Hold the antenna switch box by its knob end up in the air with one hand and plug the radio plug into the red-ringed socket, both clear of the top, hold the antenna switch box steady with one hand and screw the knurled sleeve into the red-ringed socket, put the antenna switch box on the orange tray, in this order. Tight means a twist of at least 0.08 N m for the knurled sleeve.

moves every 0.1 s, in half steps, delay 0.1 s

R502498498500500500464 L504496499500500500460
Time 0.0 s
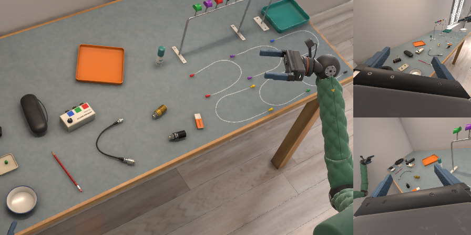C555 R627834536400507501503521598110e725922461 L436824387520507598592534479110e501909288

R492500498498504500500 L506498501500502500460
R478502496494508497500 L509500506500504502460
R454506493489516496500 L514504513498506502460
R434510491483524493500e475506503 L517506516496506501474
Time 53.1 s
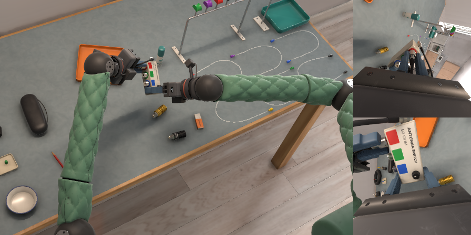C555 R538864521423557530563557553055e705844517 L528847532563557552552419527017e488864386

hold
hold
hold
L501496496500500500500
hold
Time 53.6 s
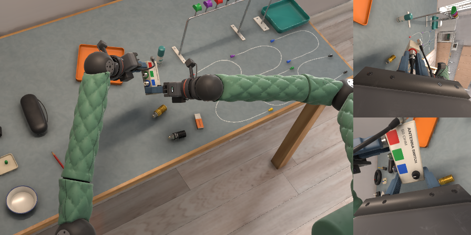C555 R538864521423556530563557553055e705844517 L528847532563558552566425503017e489865386

hold
hold
L501496496500500500500
hold
hold
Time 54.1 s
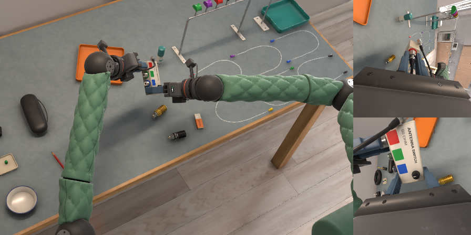C555 R538863521423556530563557553055e705844517 L529847532563558552566425503017e489864386

hold
hold
L496498497481480484510
L494500497459460468509
L494498497446448455500
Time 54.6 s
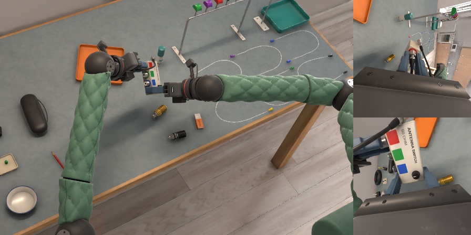C555 R538863521423556530562558553055e705844517 L529847532563558552562423511021e489864386

L498496498437442447500
L500496498431436444500e502494509
L501496496429436444500
L501496496430436442500
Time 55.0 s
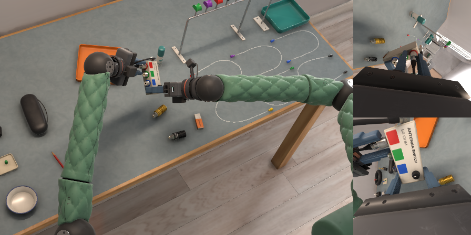C555 R538863521423556530562558553055e706845517 L528847532562558553516425564026e488864386

L499496496430434442500e503496507
L499496496432436442500
L500496498432436442500
L500498498430436442500e504494509
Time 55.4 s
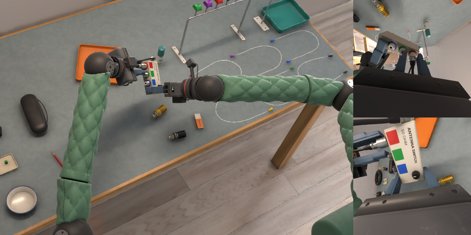C555 R538863521423556530562558553055e706845517 L528847531562558553454472584026e487863385

L500496498431438444500
L499496496430436442500
L499498496430436442500
L498496498430434442500e501492506
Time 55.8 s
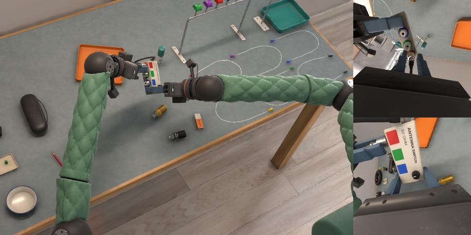C555 R538863521423556530562558553055e706845517 L528847532562558553422538550026e487862385

L500496498430434442500
L501496496431436444500
L501496496432438442500
L500496498432438442500e502494509
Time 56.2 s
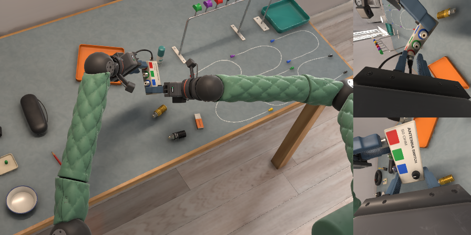C555 R538863521423556530563558552055e705845517 L528847532562558553441579481026e485860384

L498496498432436442500
L498496498430434442500
L499498496430436442500
L501496496430436442500e501490506
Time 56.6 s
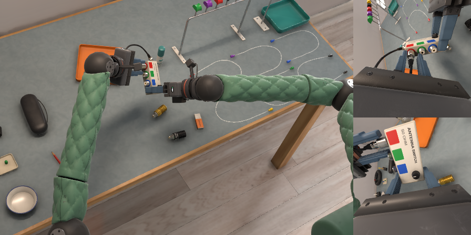C555 R538863521423556530563558552055e705845517 L528847532562558553499568427026e484859384

L499496496435440445500
L499496496460462466500
hold
L500496498498498498500
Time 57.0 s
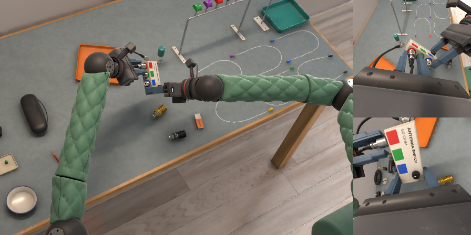C555 R538863521423556530563557553055e705844517 L528847531562558553549524416026e483857383

L500496498500500500485
hold
hold
hold
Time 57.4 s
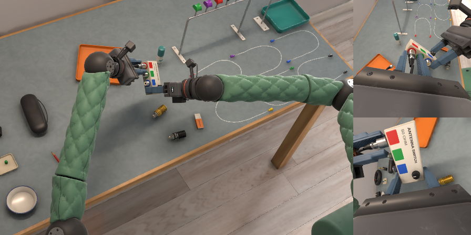C555 R538863521423556530563557553055e705844517 L528847532562559553550522416025e483856383

hold
hold
L501496496506506503500
L501496496528526522490
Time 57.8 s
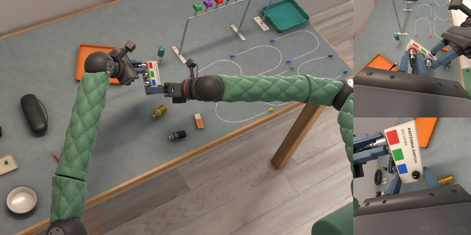C555 R538863521423556530562557553055e705845517 L528847532562558553550522416017e483856383

L501498496555550543500
L501498496565562553500
L501498494569564556500e512510512
L501498494567564556500
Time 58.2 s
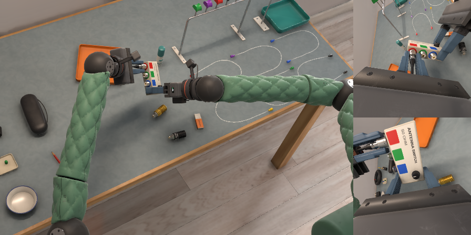C555 R538863521423556530562557553055e706845517 L528847532562558553513559420017e484858384

L501500494568566558500
L501500494567564556500
L501500494567564556500e512508512
L501500494566564558500
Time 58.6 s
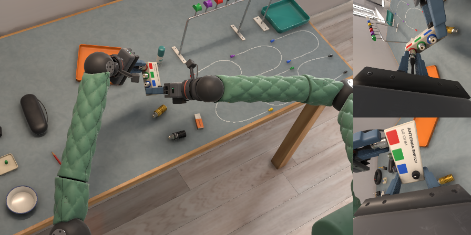C555 R538864521423556530562557553055e706844517 L528847532562557554454582466017e485860384

L501500494566564558500
L501500494566564558500
L499502494566564558500
L499502494566564558500e508504510
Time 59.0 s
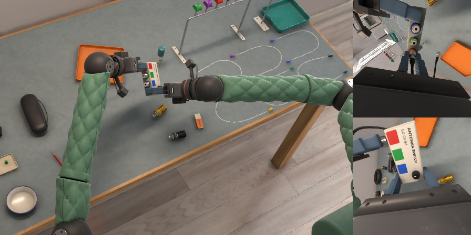C555 R538864521423556530562557553055e705844517 L528847532562557554422554532017e487862385

L499502494566564558500
L497500493568564560500
L497500493566564558500
L497500493566564558500e508502510
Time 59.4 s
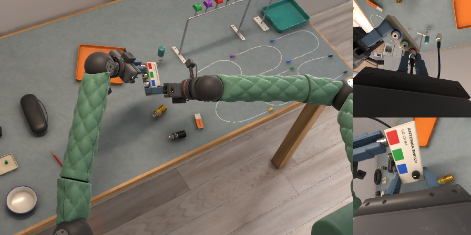C555 R538864521423557529562557553055e705844517 L528847532562557553439493579017e487863386

L497500495566562558500
L497500495568562558500
L497500495566562558500
L497498495566562558500e506500509
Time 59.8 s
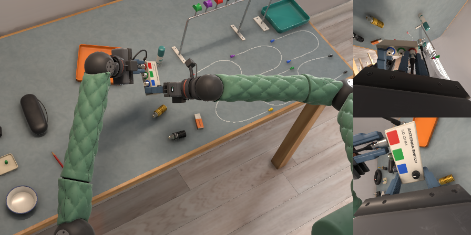C555 R538864521423557530563558553055e705844517 L528847532562557553494436576017e488864386

L497500495568562558500
L493502497575566564500
L494498497565558555500
L496498499540536534500
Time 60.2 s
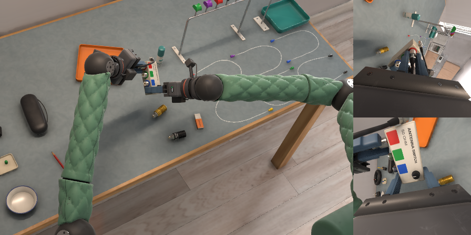C555 R538863522423557530563557553055e705844517 L528847531563558552552419527017e489865386

L496498499
hold
hold
hold
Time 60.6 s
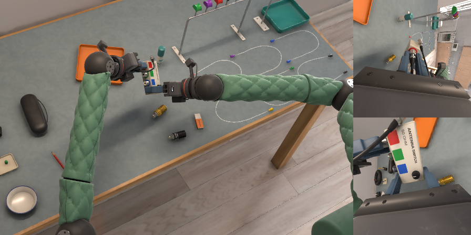C555 R538863522423556530563558552055e705844517 L528847532563558552566425504017e489865387

L501496496500500500500
hold
hold
hold
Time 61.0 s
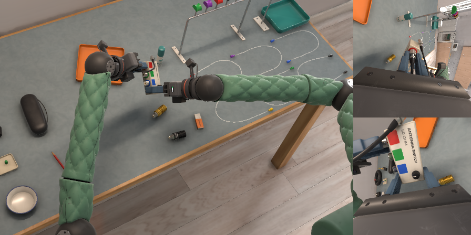C555 R538863522423556530563558552055e705845517 L529847531563558552566425504017e489865387

L501496496
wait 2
L498498498
hold
L498498498493492495510
